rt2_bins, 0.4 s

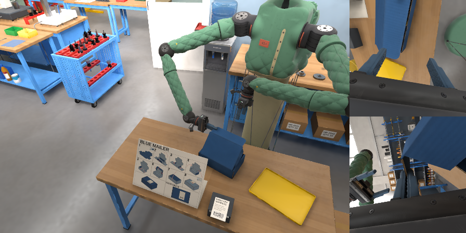R 615 -98 188, 0 100 0, 8 0 -100, 2. L 534 20 309, 26 0 -97, -97 1 -26, 85. Base. Camera 1587 369 1212, -58 -48 -65, -61 79 -4

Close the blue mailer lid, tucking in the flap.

0 125 128 105 128 39 128 255 153 103 96 128 128 128 57 128 128 128
